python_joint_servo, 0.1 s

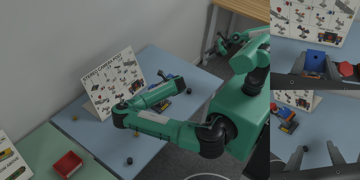R joints 31 106 -55 122 -53 20 -47, 472 -445 258, 59 46 -67, 61 -79 0, 54. L joints 79 14 -99 113 -154 94 101, 571 -37 219, 77 1 -64, 1 -100 0, 40. Torso joints 718. Base. Camera -154 943 1444, 46 -53 -71, -75 -66 0
right.servo_j([0.541, 1.851, -0.961, 2.137, -0.921, 0.355, -0.823])
right.gripper.move(0.054)
left.servo_j([1.372, 0.247, -1.720, 1.970, -2.687, 1.646, 1.769])
left.gripper.move(0.040)
torso.move(0.718)
base.move(0.000, 0.000, 0.000)

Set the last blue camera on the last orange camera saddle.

left.servo_j([1.388, 0.243, -1.746, 1.965, -2.680, 1.630, 1.792])
left.gripper.move(0.030)
